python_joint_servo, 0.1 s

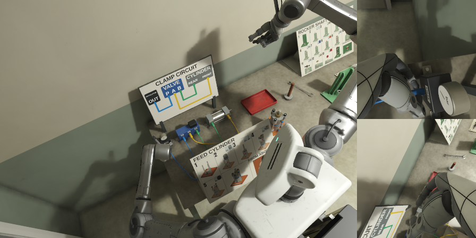R joints 97 99 -68 96 -74 86 -48, 565 -387 1341, 53 63 -58, 5 -70 -71, 12, tips 16 30 122, 18 71 123, 7 47 80, -11 43 71. L joints 35 39 -35 97 -138 80 -34, 647 132 854, 43 -67 -61, -9 -70 71, 4, tips 17 -35 122, 20 -63 122, 7 -48 68, -11 -47 60. Torso joints 754. Base. Camera 23 256 1990, 54 -20 -82, -57 -81 -17
right.servo_j([1.691, 1.734, -1.178, 1.680, -1.287, 1.509, -0.846])
right.gripper.move(0.012)
right.move_thumb(0.016, 0.030, 0.122)
right.move_index(0.018, 0.071, 0.123)
right.move_middle(0.007, 0.047, 0.080)
right.move_ring(-0.011, 0.043, 0.071)
left.servo_j([0.618, 0.679, -0.609, 1.684, -2.415, 1.389, -0.601])
left.gripper.move(0.004)
left.move_thumb(0.017, -0.035, 0.122)
left.move_index(0.020, -0.063, 0.122)
left.move_middle(0.007, -0.048, 0.068)
left.move_ring(-0.011, -0.047, 0.060)
torso.move(0.754)
base.move(0.000, 0.000, 0.000)

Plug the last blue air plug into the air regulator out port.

right.move_thumb(0.016, 0.030, 0.121)
right.move_index(0.018, 0.070, 0.123)
right.move_middle(0.007, 0.047, 0.079)
left.servo_j([0.620, 0.690, -0.603, 1.691, -2.404, 1.393, -0.603])
left.gripper.move(0.012)
left.move_thumb(0.016, -0.030, 0.122)
left.move_index(0.019, -0.070, 0.123)
left.move_middle(0.007, -0.047, 0.073)
left.move_ring(-0.011, -0.045, 0.065)
